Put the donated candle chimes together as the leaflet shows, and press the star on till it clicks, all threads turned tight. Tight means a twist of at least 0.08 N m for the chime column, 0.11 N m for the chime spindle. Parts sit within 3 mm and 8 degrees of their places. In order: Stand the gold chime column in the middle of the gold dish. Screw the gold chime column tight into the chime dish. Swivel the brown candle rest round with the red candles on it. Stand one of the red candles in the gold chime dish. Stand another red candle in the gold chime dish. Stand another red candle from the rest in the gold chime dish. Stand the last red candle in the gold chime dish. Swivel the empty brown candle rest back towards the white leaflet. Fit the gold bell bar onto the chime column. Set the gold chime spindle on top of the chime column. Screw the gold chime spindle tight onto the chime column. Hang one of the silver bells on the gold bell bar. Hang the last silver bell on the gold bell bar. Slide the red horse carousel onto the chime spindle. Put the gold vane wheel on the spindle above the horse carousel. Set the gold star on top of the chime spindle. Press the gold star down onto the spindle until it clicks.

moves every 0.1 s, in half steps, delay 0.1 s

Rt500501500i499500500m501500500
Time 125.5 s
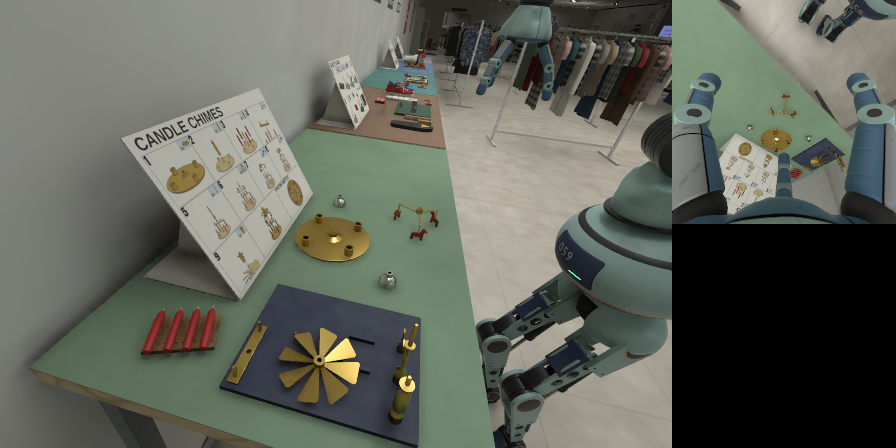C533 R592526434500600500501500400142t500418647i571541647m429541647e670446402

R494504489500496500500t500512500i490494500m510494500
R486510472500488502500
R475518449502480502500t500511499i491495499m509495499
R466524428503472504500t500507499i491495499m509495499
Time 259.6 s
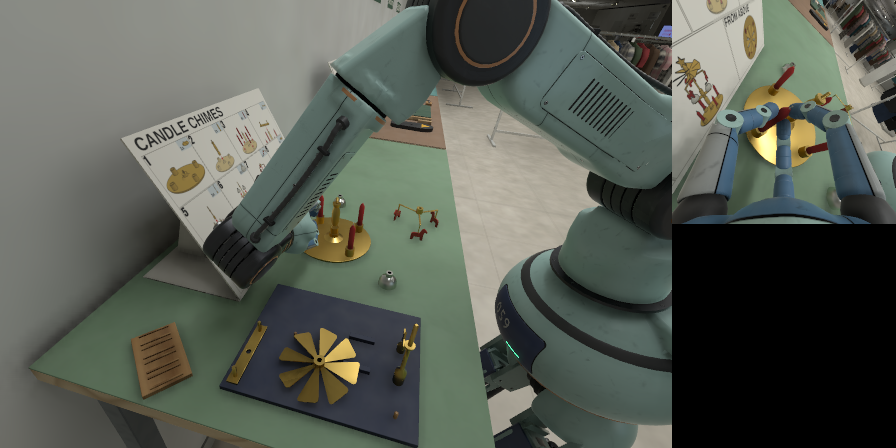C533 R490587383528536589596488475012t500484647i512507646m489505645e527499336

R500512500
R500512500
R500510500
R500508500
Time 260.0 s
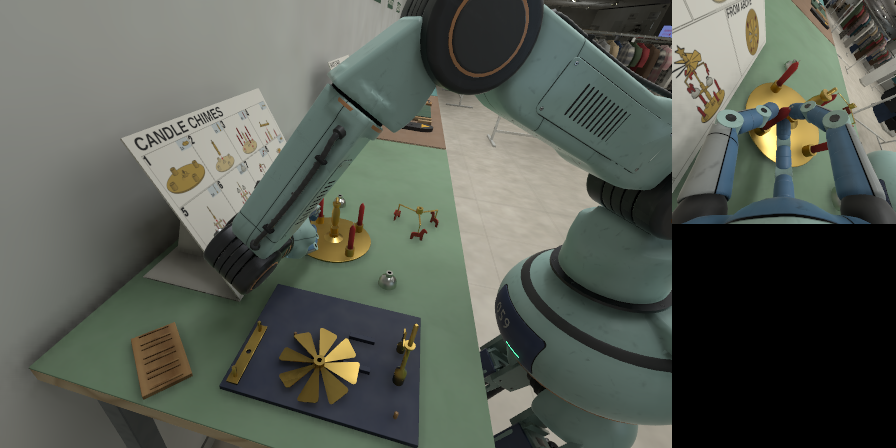C533 R489590383528535589596488475012t500484647i513507646m490505645e526501336

R500500500
hold
hold
hold
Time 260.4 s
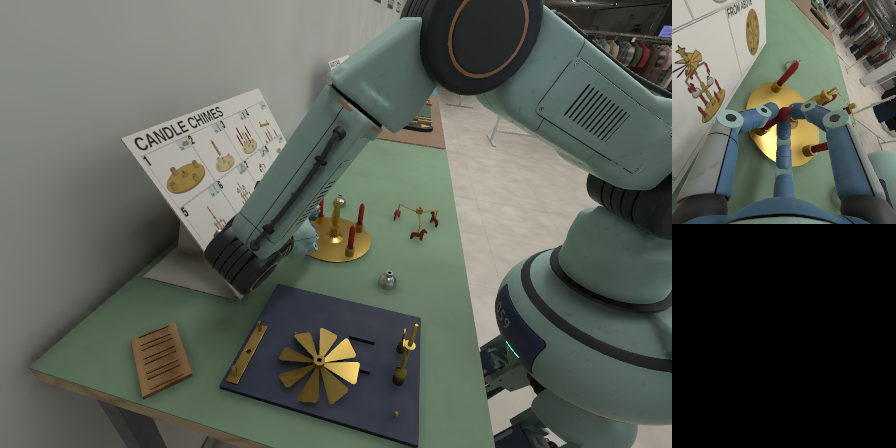C533 R489590383528536589596488475012t500484647i513507646m490506645e526501336

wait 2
Rt500507497i497495498m500497499
R500500500t500501500i499499500m500499500
Rt500498500i502501500m498501500
Rt500496500i504502500m496502500
Rt500493499i507503500m492504500
Ri507504500m492504501
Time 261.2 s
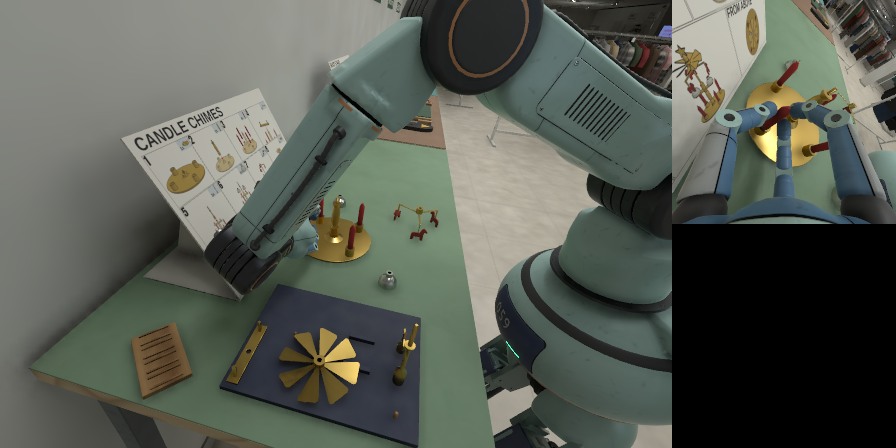C533 R489590383528536589596488475016t500482647i514508646m488507645e526501336

R500498500t500497499i504502500
Ri501501501m497502501
hold
hold
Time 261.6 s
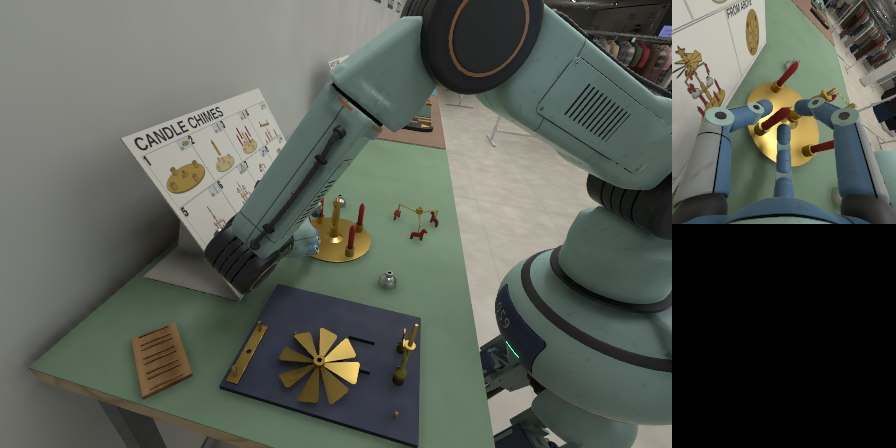C533 R489589383528536589596488475029t500477646i520511647m481511646e526500336

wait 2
R497484490
R493464477500500502500t500494501i506504500m494504501
R489448463500502514500t500482501i516510500m484510501
R483444454498506531500t500471500i526515500m474515500
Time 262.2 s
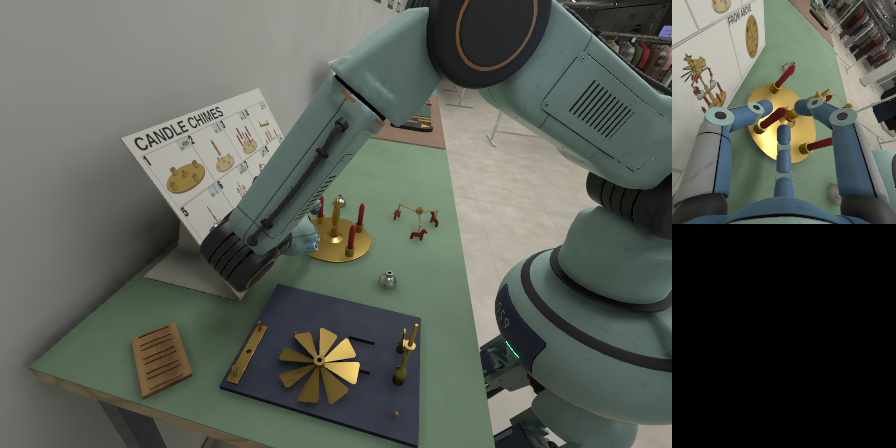C533 R488584380527536589596490475035t500474647i522513647m478513647e528496334

R476454445495512553500t500465500i532518500m468518500
R471472439493516568500t500467499i533519499m467519499
R469486438488520574500t500478500
R467492438484524575500t500486500
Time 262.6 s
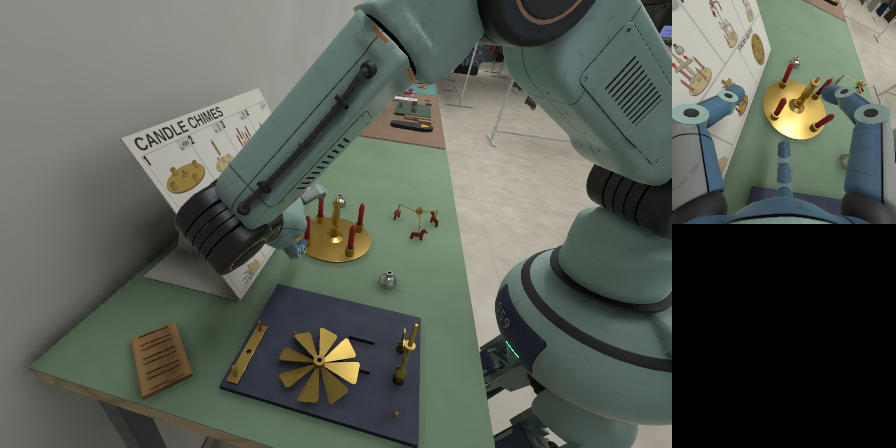C533 R484577369519547586592522467107t500438647i553530648m447531648e533489331

R469496440480528572500t500492499
R469496440476532572500
R468496444471536569500t500499500
R468498446469538565500t500501500
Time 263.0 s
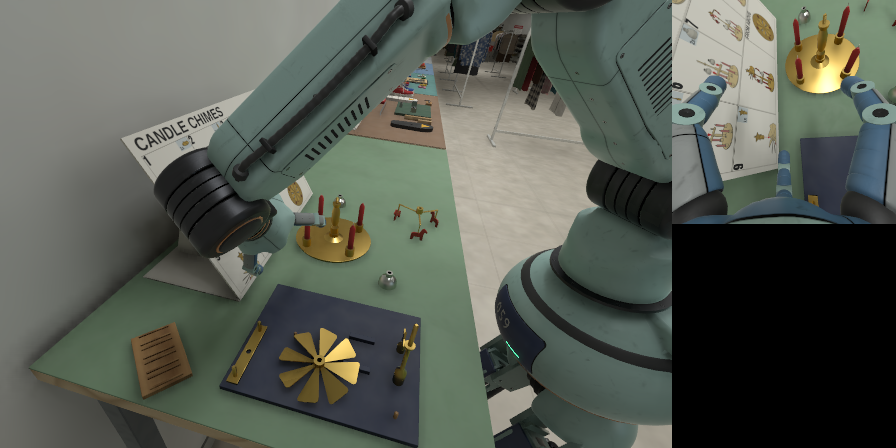C533 R476576356505565576559559445136t500423646i565538646m435538647e538483328

R469498450466542559500
R469498450463544556500
R467496454461548552500
R466498458460552548500
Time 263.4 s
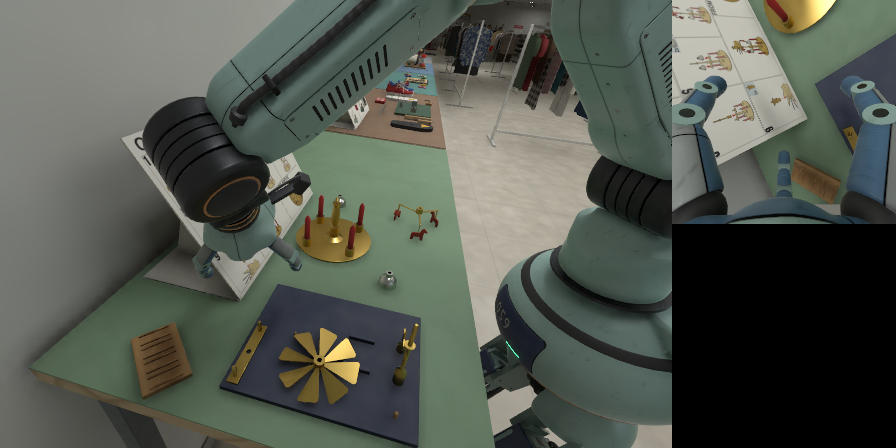C533 R468576343492582556503557418135t500424647i565538646m435538647e542477329

R464500461457556542500
R464502461457558538500
R464500463458560534500
R465500465459562528500
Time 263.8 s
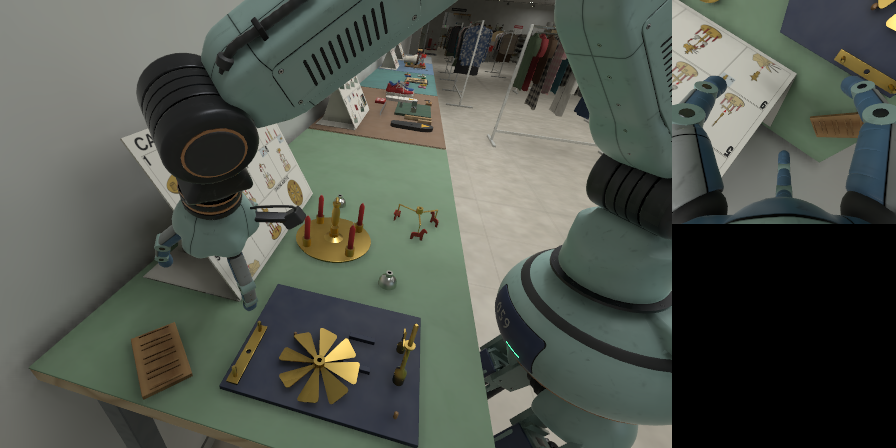C533 R461576334484591537458528414135t500424647i565538646m435538647e543476331

R467502466459564524500
R465502467458566520500
R465500465458566516500
R465502465457568512500
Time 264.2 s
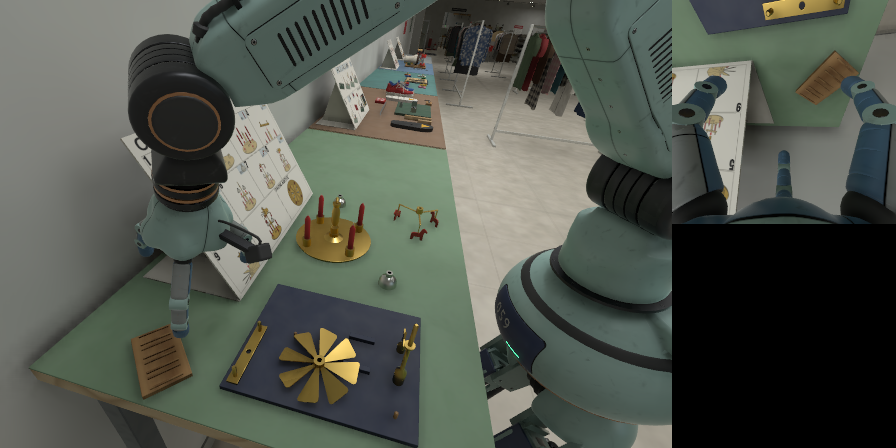C533 R452577325480597515415491447135t500424647i565538646m435538647e540479333

R465504465458570506500
R463506465460568502500
R461510463460568500500
R461516465461566497500
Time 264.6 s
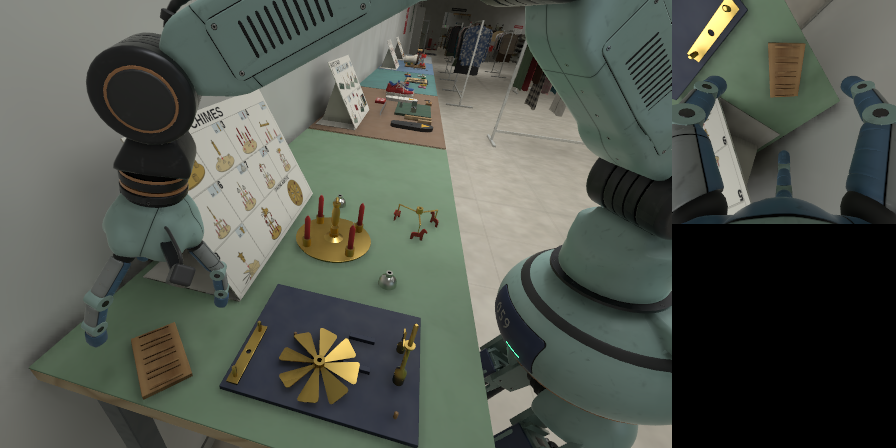C533 R445577318479598499402479495135t500424647i565538646m435538647e537483334

R470534472469554494500
R479548479477538495500
R488548490488520498500
R495540497
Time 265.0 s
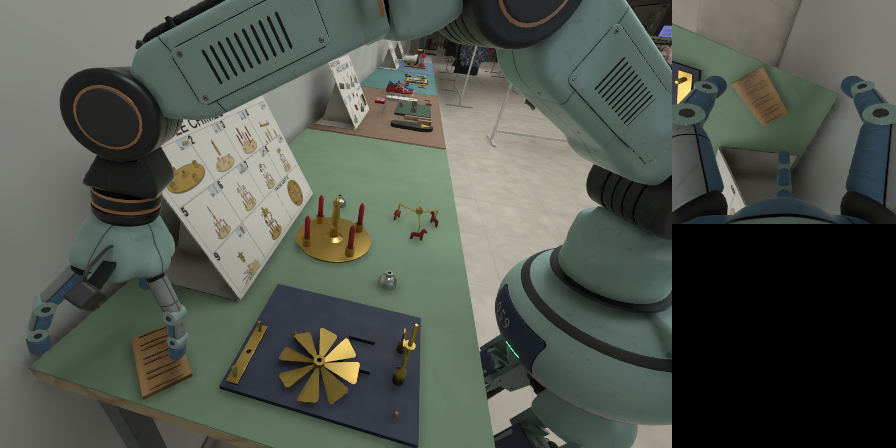C533 R438585311479597485410487541135t500424647i565538646m435538647e530493334

R500524500
hold
hold
hold
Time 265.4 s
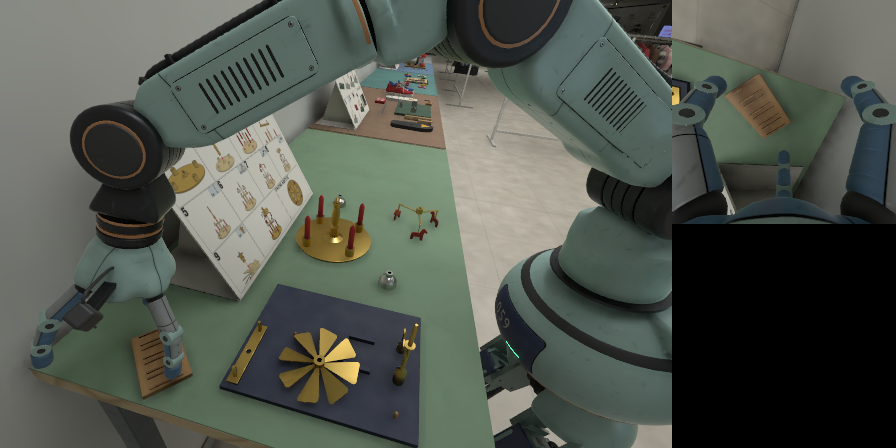C533 R438589311479596484410487541135t500424647i565538646m435538647e529494334

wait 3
R500514498500502498500
R497526496
R497536496500502500500
R498538498
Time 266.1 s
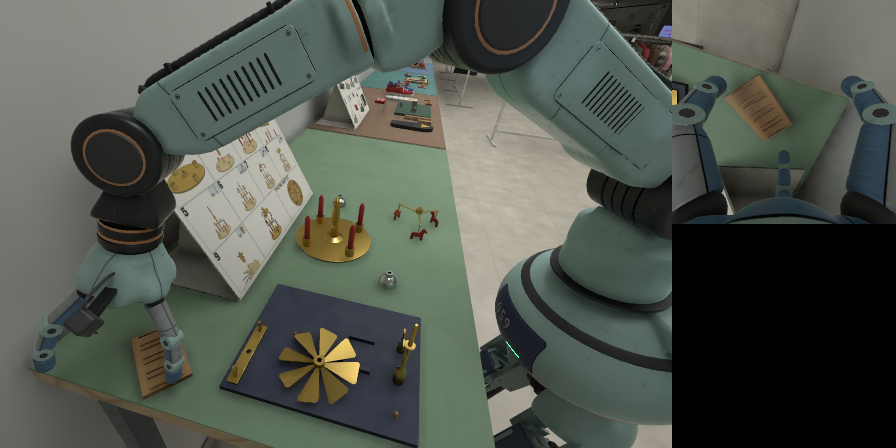C533 R437593310479597484410487542135t500424647i565538646m435538647e528497333

R500532500
R500526500
R502516500
R500506500
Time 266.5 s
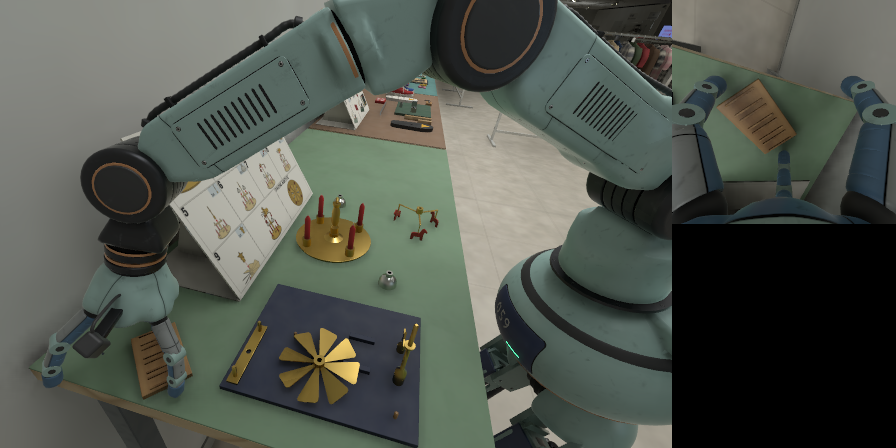C533 R437599310479597485410487543135t500424647i565538646m435538647e526500333

hold
Rt500506500i494497500m505497500
Rt500512500i489494500m510494500
Rt500511500i489494500m510494500
Rt500508500i496497500m504498500
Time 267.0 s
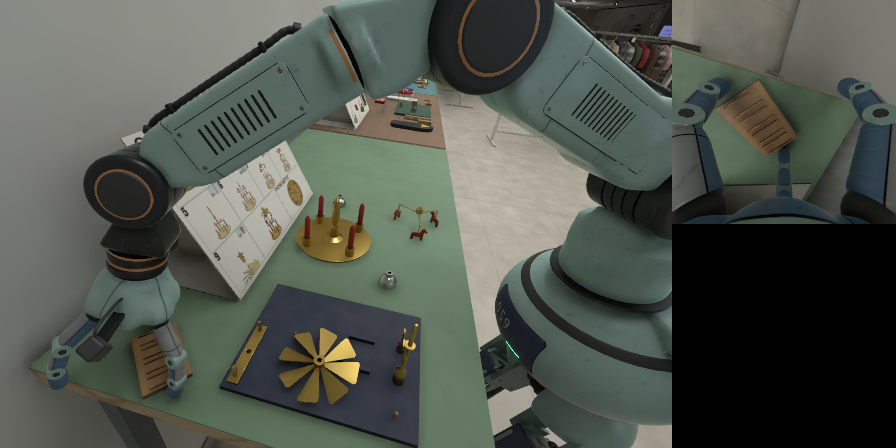C533 R437599310479597485410487543119t500432647i558534646m441534647e526500333

Rt500504500i497498500m504498500
Rt500496501i495497501m504497501
Rt500498501i491495501m508495501
R500502500t500499501i493496501
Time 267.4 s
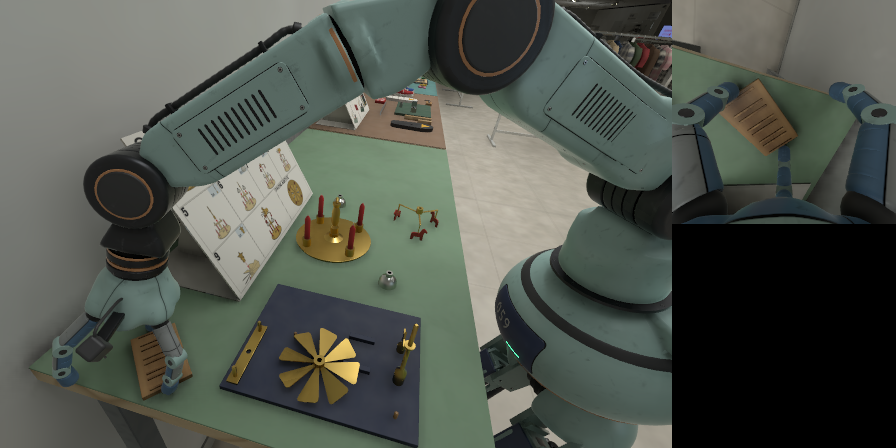C533 R437599310479597485410487543110t500436647i554531647m445532647e526500333

Rt500506500i492495500m509495500
Rt500507500i493496500m509494500
Rt500508500i494497499
Rt500509500i495497499m509493500
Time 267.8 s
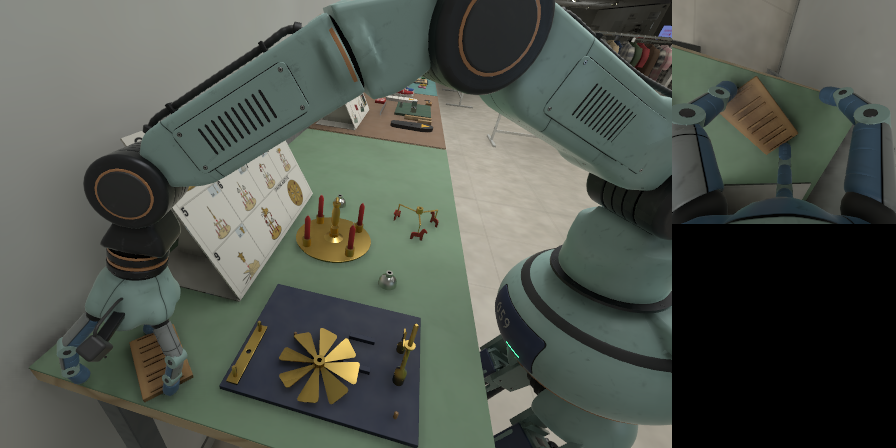C533 R437599310479597485410487543098t500436647i543525647m451530647e526500333

Rm507494500
Ri499499500
R498506498500500500500t500505500i501500500m505495500
Ri502501500m504495500
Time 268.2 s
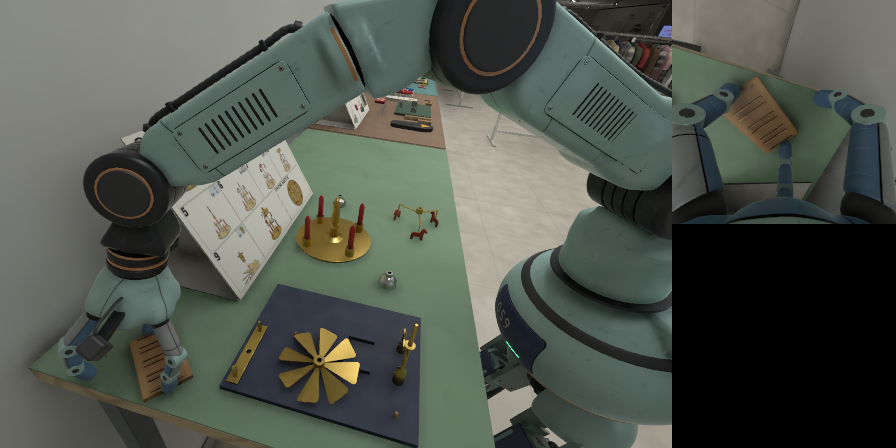C533 R437599310479597485411487543093t500438647i540523646m453530647e526500333

Rt500504500m503495500
R500504500i502502500
R502504502500494500500m502496500
R502504502500486500500t500503500
R505504503502480498500i501501500
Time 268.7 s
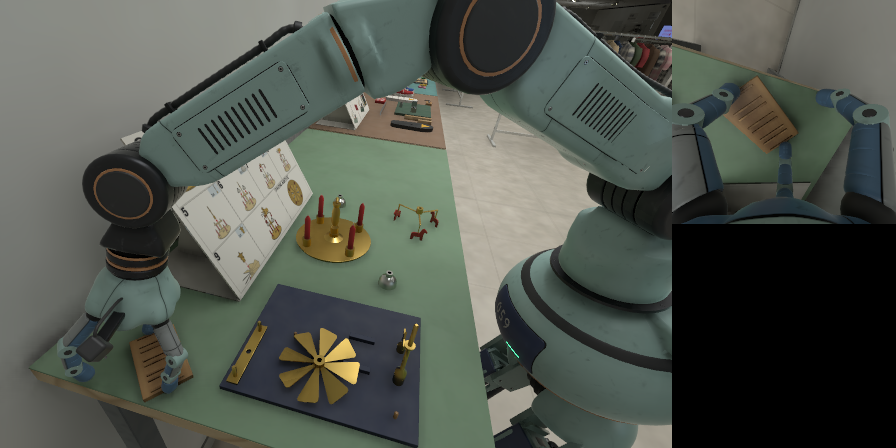C533 R438599310480597485409487540095t500438646i542525646m453530647e526500333

R507504507502476498500
R507504507502472500500
R509504507502472500500i501500500
R509504507502472498500
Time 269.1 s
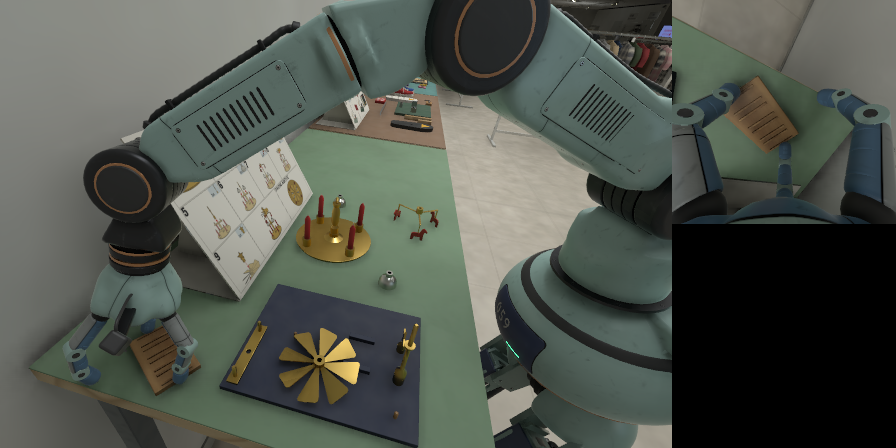C533 R439599311483597483403487523095t500438646i543525646m452530647e526500334

R509504507502472498500
R507504507502472498500
R507504507500472498500
R509504507500472498500
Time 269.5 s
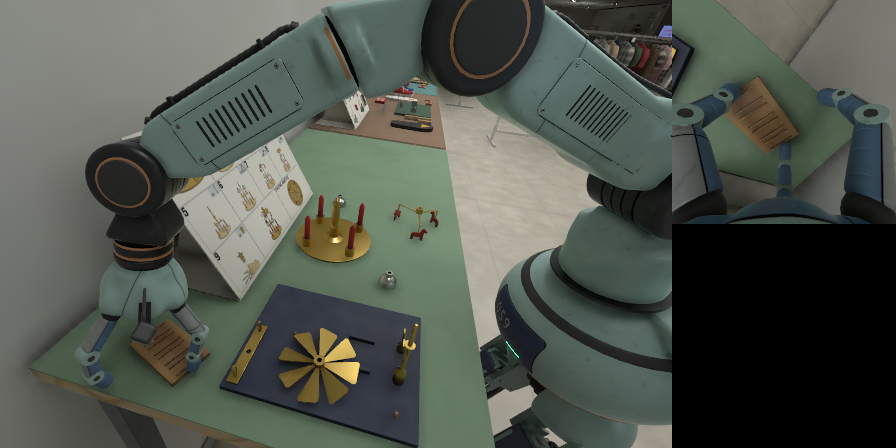C533 R441599312488598482401489503096t500438646i543525646m452529646e525501336

R509504507500472500500
R509504507500472500500
R509504505500472498500
R509504505500472498500
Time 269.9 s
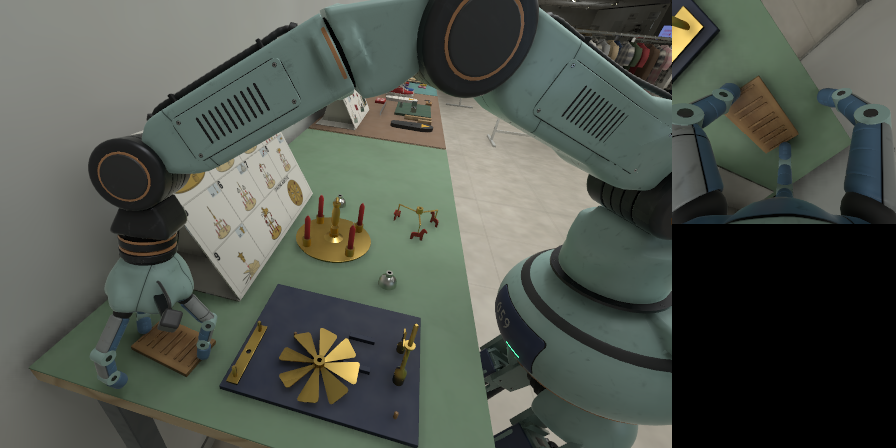C533 R443599314492598480402489485096t500438646i543525646m452529646e525501336

R507504507498472498500
R507504507498472498500
R509504507498472500500
R509506507498472500500
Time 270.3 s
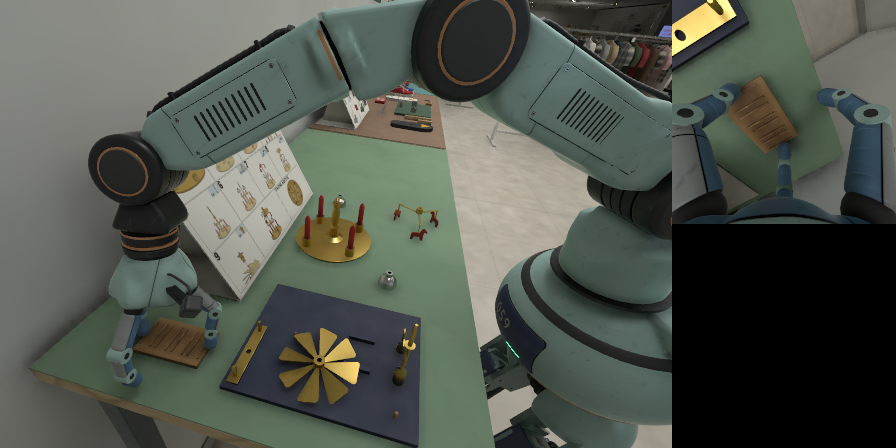C533 R445599315497598478408489463096t500439646i543525646m452529646e525502338

R509506507498472498500
R509506505496472499500
R509506505496472499500
R509506507496472499500
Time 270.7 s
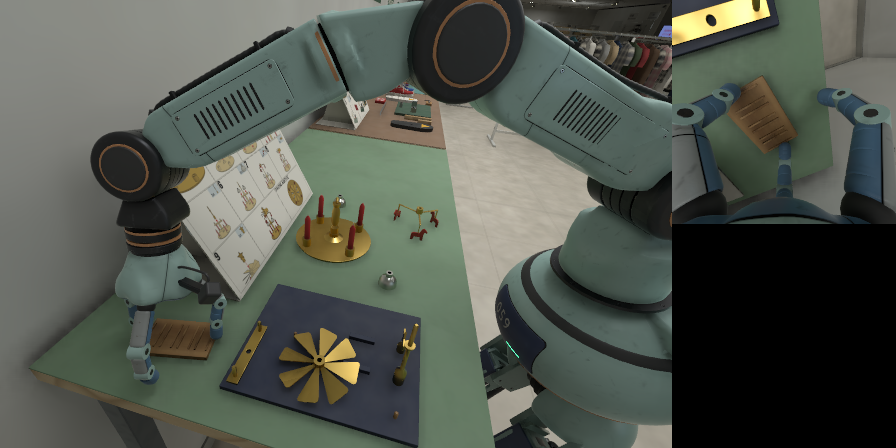C533 R447599316502597476417488446096t500439646i543525646m452530646e524504339

R509506507496474499500
R507506505496478501500
R505506503498484500500t500501500m503497500
Rm501499500
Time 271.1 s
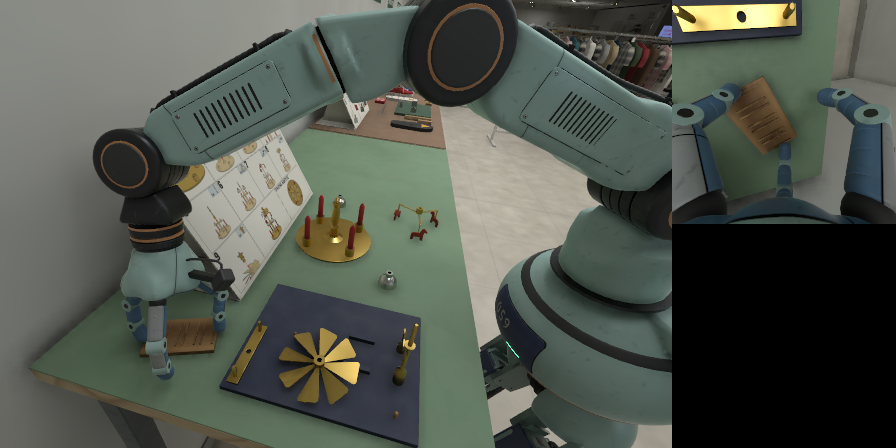C533 R448599317505597475426487434096t500439646i543525646m451530646e524504340

R502504500t500499500i501501500m499501500
Rt500496500i503502500m498501500
Rt500494500i505503500m496502500
Rt500484499i518510500m486507500
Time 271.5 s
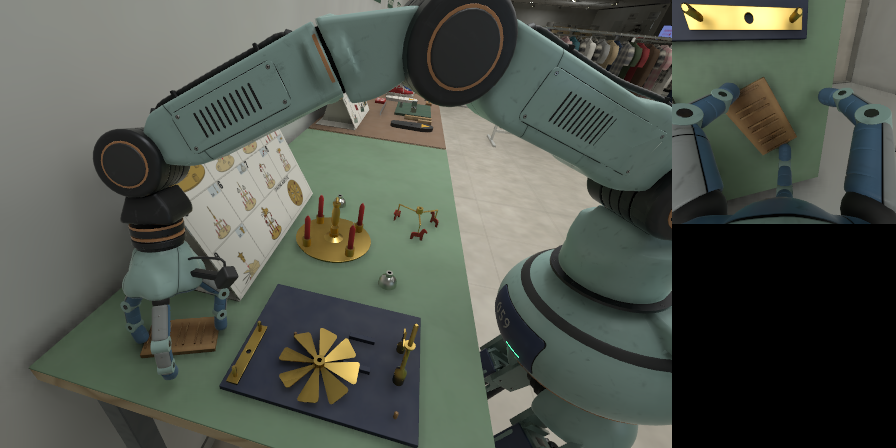C533 R449599317506597475428487431102t500435646i546526646m448532646e524504340

R500500502t500482499i520512500m480510499
R500488502t500491500i516509500m484508499
R500476500t500500501m496502500
R500472500m502498501
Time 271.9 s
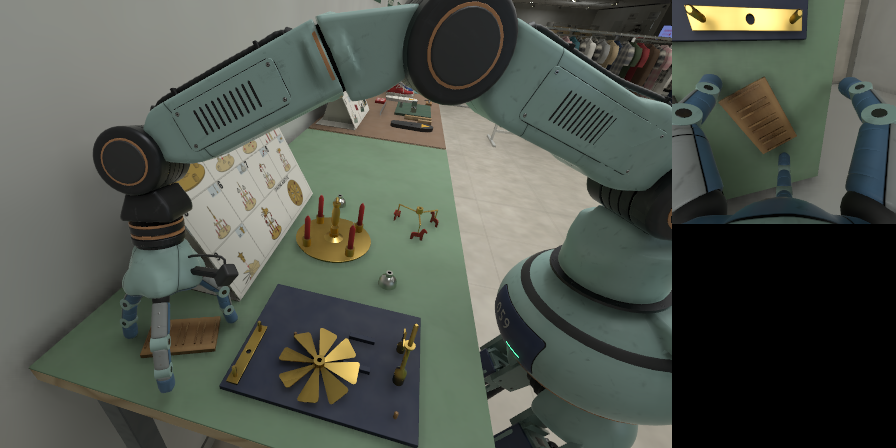C533 R449598317506597475429487431140t500421646i564537647m430541646e524504340

R500476500m504497501
R500486500
hold
hold
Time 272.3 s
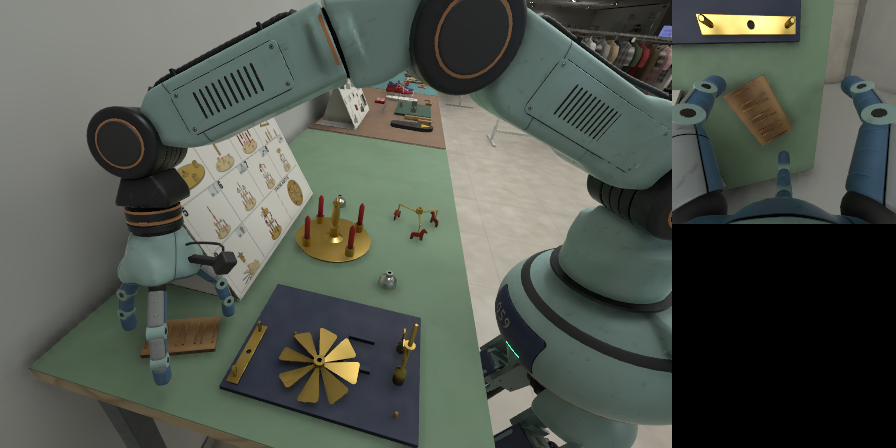C533 R449594317506597475429487431136t500424647i566538647m434538647e525501340

R508496501504510497500t500505500i495497500m505497500
R519492503507524495500t500511500i490494500m510494500
R531490504511540492500t500511500i490494500m510494500
R541486504515552492500t500508500i490495500m510494500
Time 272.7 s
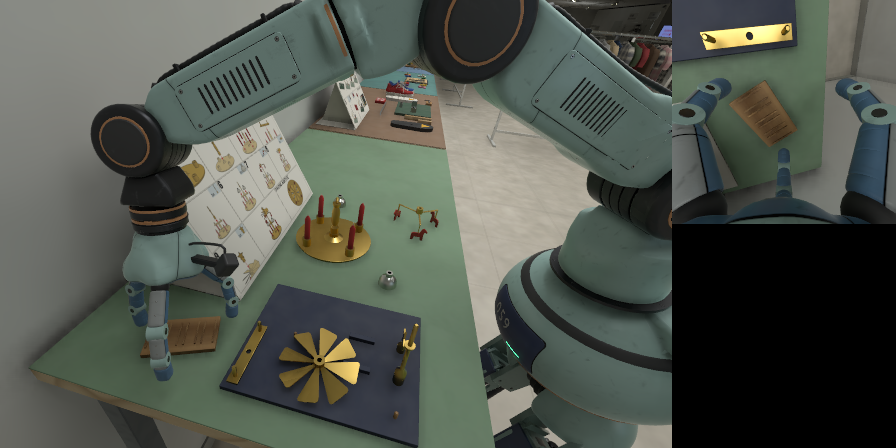C533 R451593318506597478420491440120t500431647i559534647m441534647e526499339

R549482505517564494500t500505500i490494500m510494500
R557478506519570493500t500505500i490494500m510494500
R562478508522572495500t500506500i490494500m510494500
R560480508520572497500t500508500i490494500m510494500
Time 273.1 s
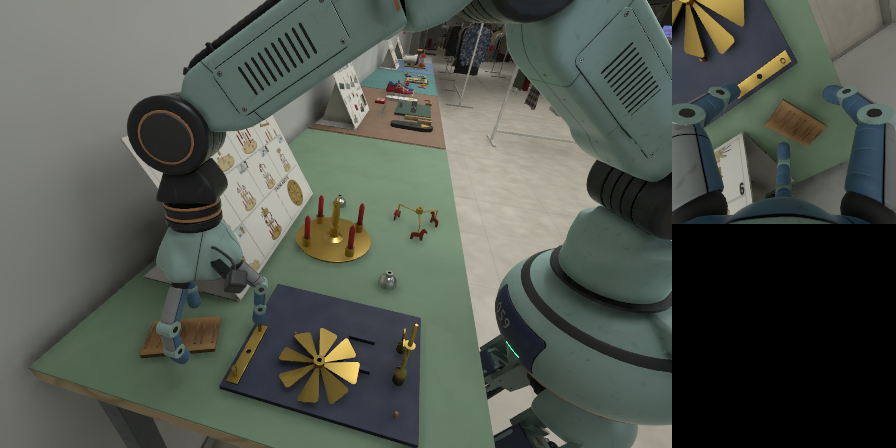C533 R464589320502600491400501490095t500440647i546526647m454526647e537482337

R549492505516560500500t500508500i490494500m511494500
R535506505512542500500t500509500i490494500m511494500
R518520501508522499500t500509500i489494500m511494500
R506528501504508499500t500509500i489494500m511494500
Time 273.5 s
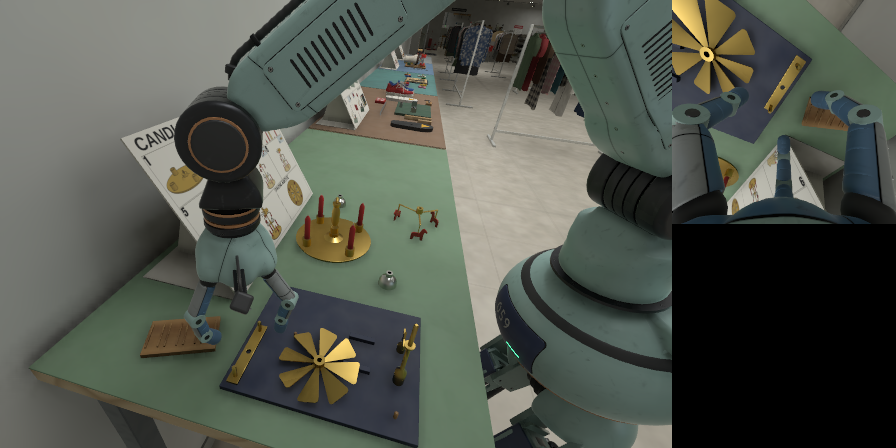C533 R472588321500600499403500523072t500449647i536520647m465520647e542476335

R502522500t500512500i489494500m511494500
Rt500512500i489494500m511494500
R500500500t500512500i494496500m505497500
Rt500513500i495497500m505497500
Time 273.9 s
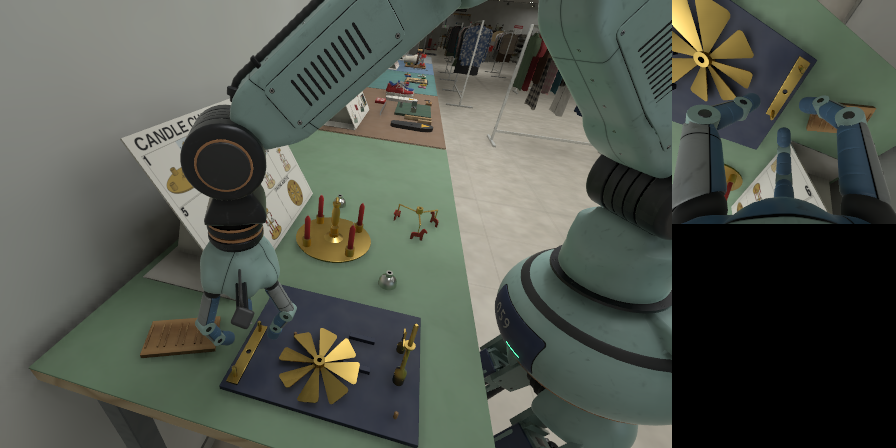C533 R473592321500600500403500524041t500465647i522513647m478513647e540478335

Rt500513500i496498500m503498500
Rt500502499i496498499m504498499
Rt500504498i491495497m509495497
Rt500502499i498499499m502499499
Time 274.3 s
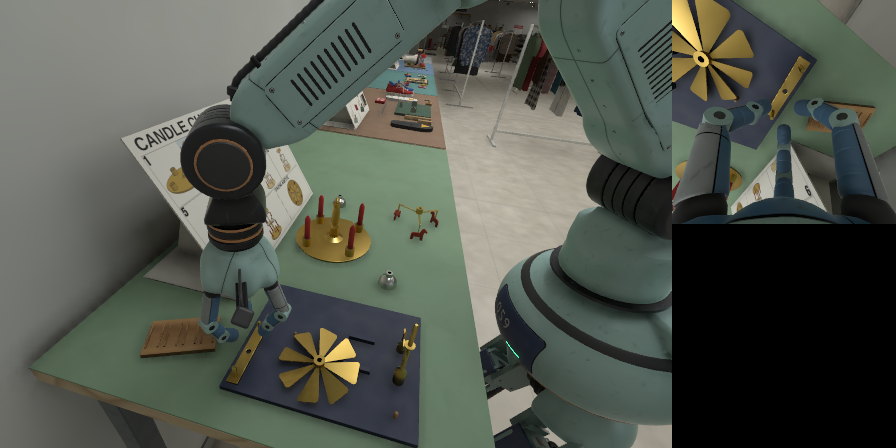C533 R473592321500600500403500524028t500474646i517510646m483510646e540478335

Rt500507499i495497498m504498498
Rt500508498i494496497m506497497
R500502500t500501501i503502501m497502501
R500516500
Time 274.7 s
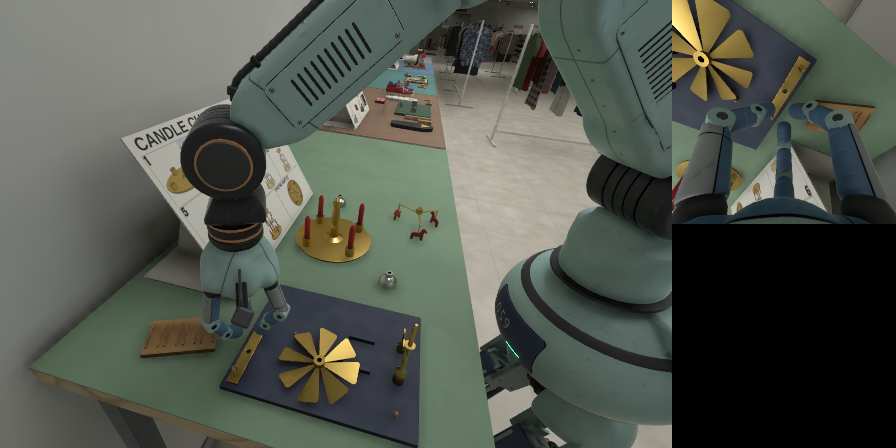C533 R473592321500600500403500524015t500481645i512507644m488507644e540478335

R500528502
R500534502
R500532502
R500524500
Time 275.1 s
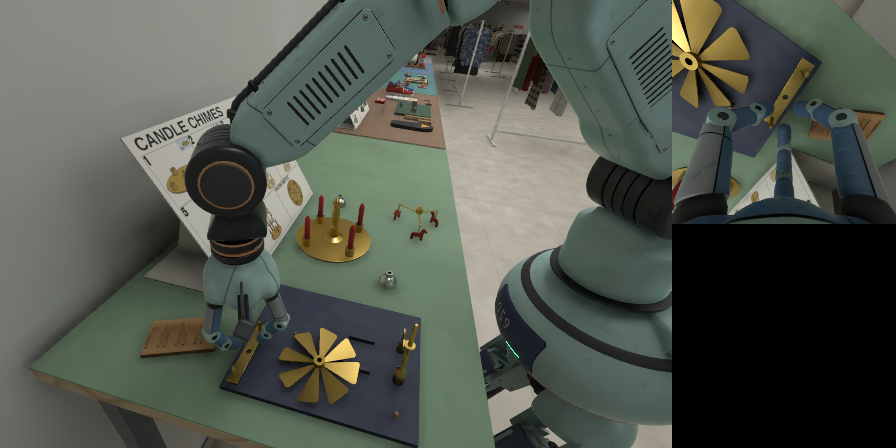C533 R473598321500600500403500524026t500478646i518510646m482511646e538481334

R500516500
hold
R500502500
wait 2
Rt500504500i497498500m503498500
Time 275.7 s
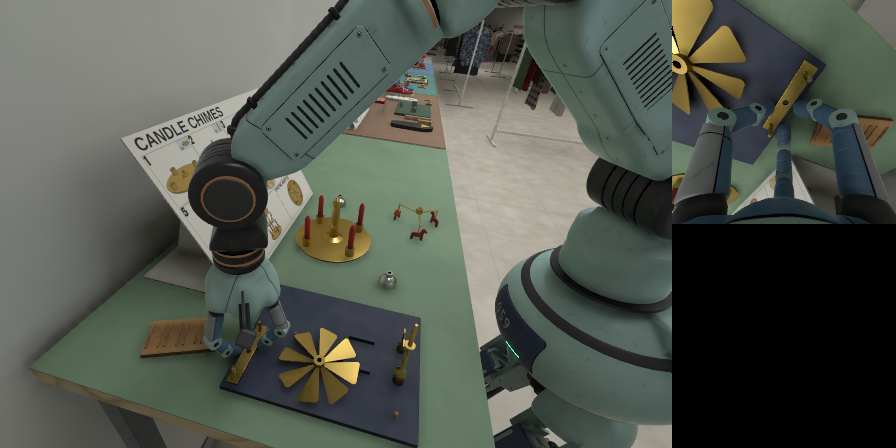C533 R473600321500600500403500524026t500479646i518511646m482511646e537482334

hold
R500502500t500505500i497498500
Rt500505500i496498500m503498500
Ri497498500m503498500
R498504500t500499500i496498500m503498500
